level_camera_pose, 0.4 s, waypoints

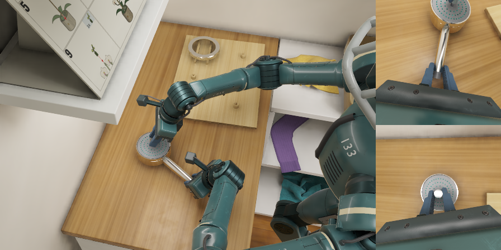R -102 1005 714, -41 91 -1, -3 0 100, 20. L 11 1055 602, -42 81 40, 69 0 73, 22. Base. Camera 1077, 0 80 61, 100 0 0
R474751428459591499497500600020 L503764400458581540569500573022 B500500500

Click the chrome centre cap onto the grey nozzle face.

R474754428459591499497500600010 L503764400458581540569500573000
